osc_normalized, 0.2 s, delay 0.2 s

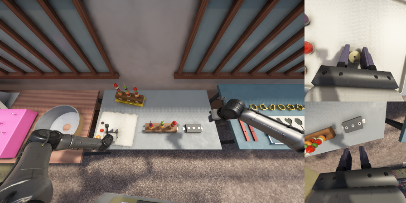R 436 -354 318, 0 0 -100, 0 -100 0, 24. L 339 347 27, 62 0 -78, 1 -100 1, 31. Base. Head 6 64. Camera 221 6 940, 43 4 -90, 10 -99 0

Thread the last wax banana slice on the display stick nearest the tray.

[0.000, 0.000, 0.000, 0.000, 0.000, 0.000, 0.49, 0.001, -0.040, 0.193, 0.000, 0.000, 0.000, 0.45, 0.000, 0.000, 0.000, 0.000, 0.000]
